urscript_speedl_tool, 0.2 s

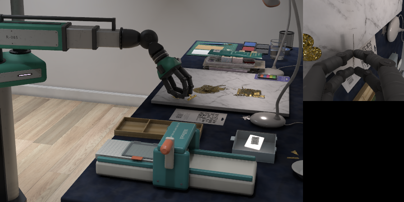R 135 565 1766, 57 72 -39, 59 -69 -42, 0, tips 18 -6 147, 18 7 146, -18 8 146, -18 -6 146. Camera 621, 1 32 95, 100 -2 0

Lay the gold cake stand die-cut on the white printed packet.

speedl(in_tool([-0.135, 0.111, 0.115, 0.02, 0.00, -0.02]), a=5)
rq_move(255)
set_thumb([0.000, 0.000, 0.000])
set_index([0.000, 0.000, 0.000])
set_middle([0.000, 0.000, 0.000])
set_ring([0.000, 0.000, 0.000])
